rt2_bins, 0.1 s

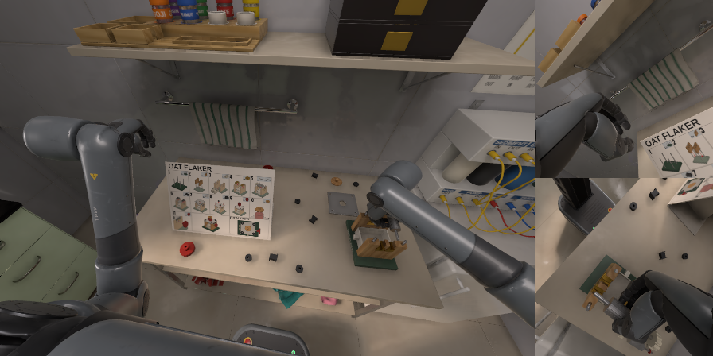R 508 -347 190, 9 -75 -65, 5 66 -75, 23, tips 17 25 123, 25 66 125, 6 65 125, -14 43 56. L 499 421 406, 32 10 -94, -91 -24 -34, 14, tips 16 -31 123, 25 -62 124, 6 -62 124, -13 -40 66. Base. Camera 130 12 739, 68 11 -73, 16 -99 0

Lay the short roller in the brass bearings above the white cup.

0 128 126 121 127 129 130 232 128 128 128 128 128 128 128 128 128 128 128 128 128 128 128 128 128 128 217 128 128 128 128 128 128 128 128 128 128 128 128 128 128 128
